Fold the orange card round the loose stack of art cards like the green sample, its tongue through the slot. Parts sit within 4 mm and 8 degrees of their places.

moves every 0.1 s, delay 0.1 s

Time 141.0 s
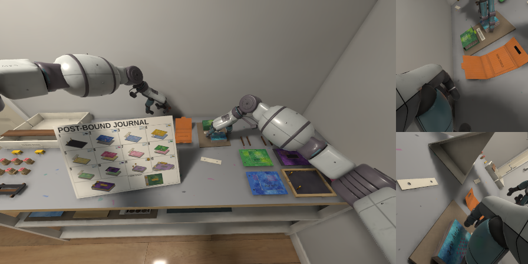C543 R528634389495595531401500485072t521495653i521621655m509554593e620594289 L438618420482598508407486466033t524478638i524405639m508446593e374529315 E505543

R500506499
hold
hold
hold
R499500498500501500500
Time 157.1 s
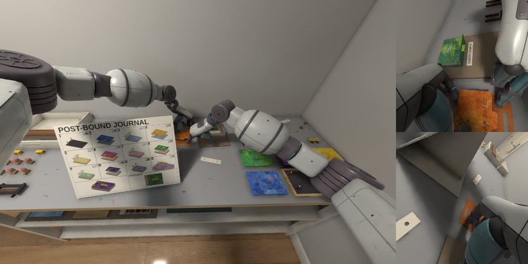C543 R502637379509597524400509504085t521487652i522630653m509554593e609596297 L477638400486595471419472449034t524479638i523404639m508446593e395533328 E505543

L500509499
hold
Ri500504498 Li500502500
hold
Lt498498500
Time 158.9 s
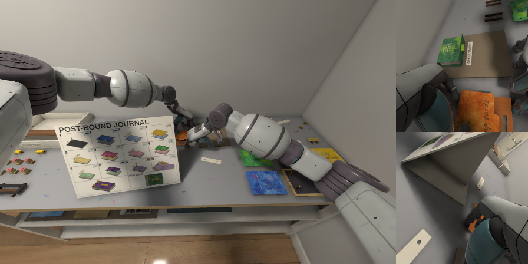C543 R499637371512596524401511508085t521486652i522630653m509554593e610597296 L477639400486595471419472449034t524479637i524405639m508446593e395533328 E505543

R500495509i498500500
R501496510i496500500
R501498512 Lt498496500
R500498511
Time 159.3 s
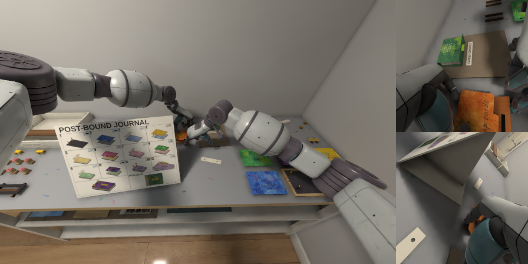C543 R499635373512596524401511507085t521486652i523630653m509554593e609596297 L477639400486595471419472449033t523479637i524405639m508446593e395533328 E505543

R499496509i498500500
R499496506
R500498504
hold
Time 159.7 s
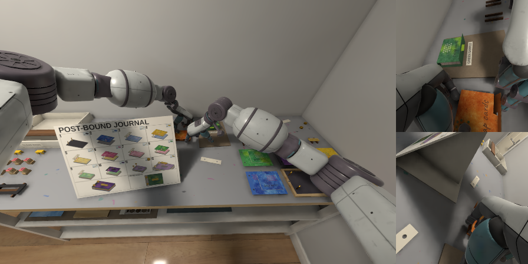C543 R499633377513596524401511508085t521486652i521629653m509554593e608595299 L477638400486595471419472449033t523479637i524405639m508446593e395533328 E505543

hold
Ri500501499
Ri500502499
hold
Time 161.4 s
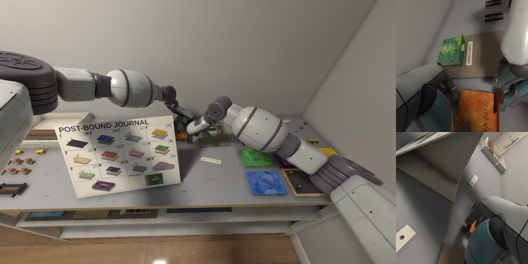C543 R499633377513596524401511510084t521486652i522628653m509554593e608594299 L477638400486595471419472449033t523479637i524405639m508446593e395533328 E505543

hold
Ri499505498
R501501502 L500506502
R501501503 L500506503
L500506503
Li500499500
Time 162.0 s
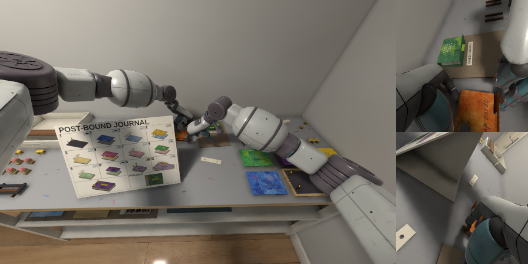C543 R500633378513596524401511510085t521486652i522629653m509554593e608594299 L477638401486595471419472449033t523479637i524406639m508446593e395534329 E505543

hold
Lt499494500
Ri498504498
hold
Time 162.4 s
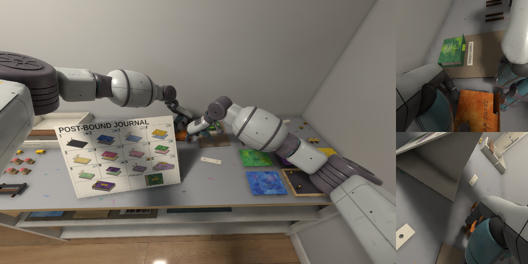C543 R499633378513596524401511509085t521486652i522629653m509554593e608594299 L477638401486595471419472449033t523479637i524405639m508446593e396534329 E505543

R500502503
R500502504
R500501505
R500501505i500504499
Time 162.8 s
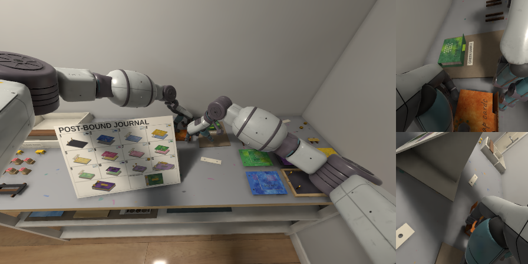C543 R499633378513596524401511509085t521486652i521629653m509554593e607594299 L477638401486595471418472449032t522478637i524405639m508446593e396534329 E505543

R500501505
R500501504 L500507499t501496501
R500501504
Ri499501500 Lt502497501
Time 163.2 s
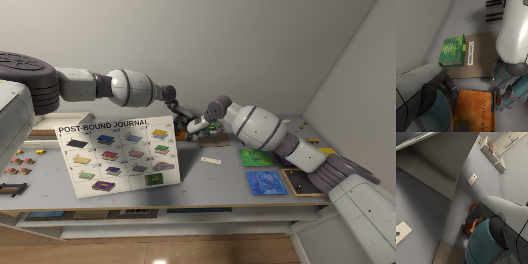C543 R499633380513596524401511509086t521486652i522631652m509554593e607594300 L476638402486595471418472449031t521477636i524405639m508446593e396534329 E505543

R500501503 L500507497
Ri498500500 L500507496
Lt503498501i500501500
hold
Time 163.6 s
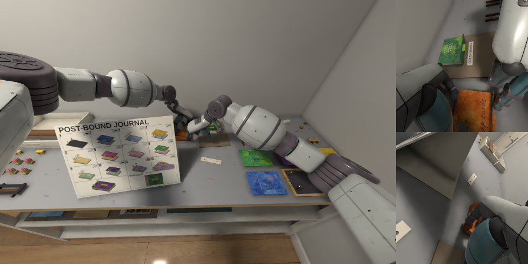C543 R500633380513596524401511509086t521486652i523631652m509554593e606594300 L476638401486595471418472449031t521477636i523404639m508446593e395534328 E505543

L500507498t503499501
Ri497500500
Ri497499500
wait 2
R500501501i497499500 Lt503499502
R500501499 Lt503500502i500502500
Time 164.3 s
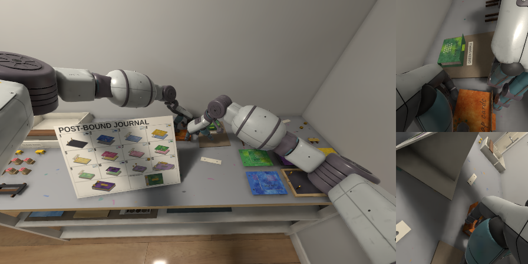C543 R499633380513596523401511509086t521486652i522630653m509554593e606594300 L477638401486595471418472449031t521477636i523405639m508446593e395534328 E505543

R500501498
R501500498
R501500497i499499500
R500500497
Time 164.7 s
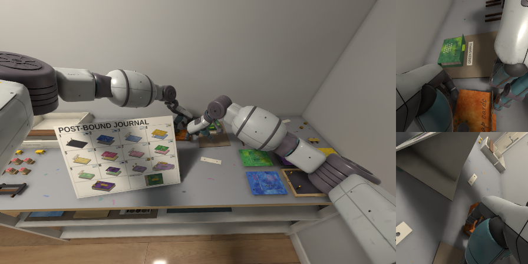C543 R499633379513596524401511509085t521486652i520630652m509554593e607594299 L477638401486595471418472449032t521477636i524405639m508446593e395534328 E505543

Ri501500500 Lt503500501
Ri502501500
hold
hold
Lt503500502i500500499
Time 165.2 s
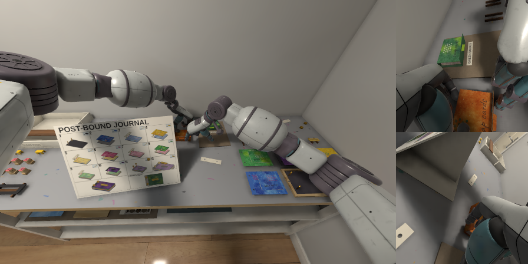C543 R499632378513596524401511510085t521486652i521630653m509554593e607594299 L477639401486595471418472449032t522478636i524405639m508446593e395534328 E505543

Li500499500
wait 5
R500500498 L499504502500496500500e501496500
R500498495 L499501505500494500500
R501495493 L499498505500495500500t501501501
R501490493 L499494504
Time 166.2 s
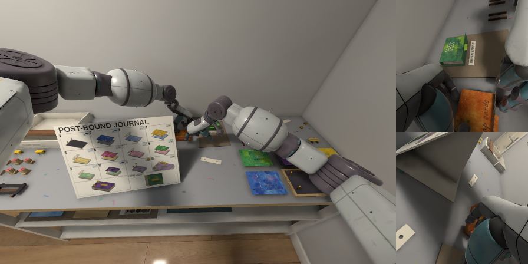C543 R499632377513596524401511510085t521486652i521630653m509554593e608594299 L476638402487594470421472446033t524478637i524405639m508446593e396532328 E505543

R504478493499500500500 L499483504
R508467494498501501500 L498473504501501499500
R515463495498502501500 L492467504503502499500e489483493
R521465496497503501500e516481499 L484469503504503499500e483484490
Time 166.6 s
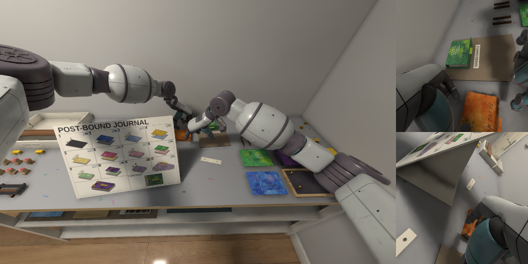C543 R501623374513597523401511510085t521486652i521630653m509554593e610591298 L476632403488595470421472445033t524479638i524405639m508446593e395529327 E505543

R526467498496503501500 L473474504506503498500e474489485
R528469499495503502500 L464480504507504497500e467496481
R529472500495504502500 L458484503507505497500e464500478
R529474501495505502500 L460485503507505497500e467502479
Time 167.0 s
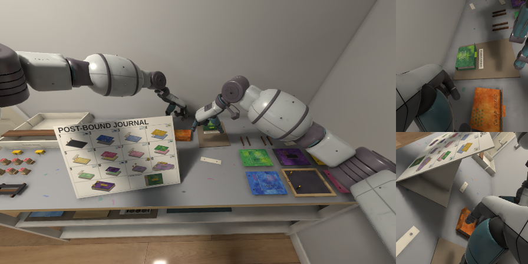C543 R511610373512598518401509514085t521486652i521630653m509554593e617584297 L466621405489597479418479447033t524479638i524405639m508446593e384524322 E505543

R519484500 L475492502505503498500e479503486
R508495500 L491498501e493500495
hold
hold
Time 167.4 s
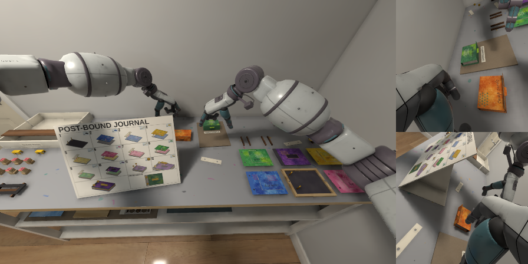C543 R519602373510599513402508518085t521486652i521630653m509554593e623580295 L455617406491599487415486449033t524479638i524405639m508446593e375525316 E505543

hold
hold
R499499499 L500499499
R499499499 L501499499
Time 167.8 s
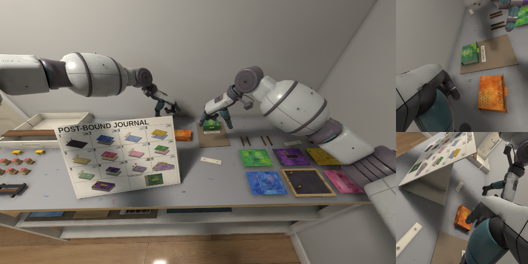C543 R519603373511599513402508518085t521486652i521630653m509554593e622581295 L455617406491599486415485449033t524479638i524405639m508446593e375525316 E505543

hold
L500500500
hold
hold
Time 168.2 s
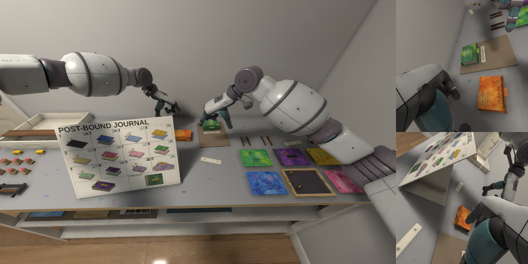C543 R519602372511599513402508518085t521486652i521630653m509554593e622580295 L455617406491599486415485449033t524479638i524405639m508446593e375525316 E505543

hold
hold
hold
hold
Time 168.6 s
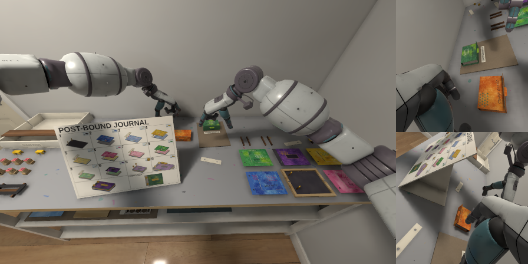C543 R519602372511599513402508518085t521486652i521630653m509554593e622580295 L455617406491599486415485449033t524479638i524405639m508446593e375525316 E505543

hold
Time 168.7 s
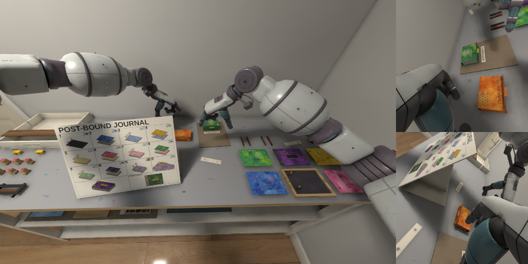C543 R519602372511599513402508518085t521486652i521630653m509554593e622581295 L455617406491599486415485449033t524479638i524405639m508446593e375525316 E505543

hold
hold
hold
hold
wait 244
done
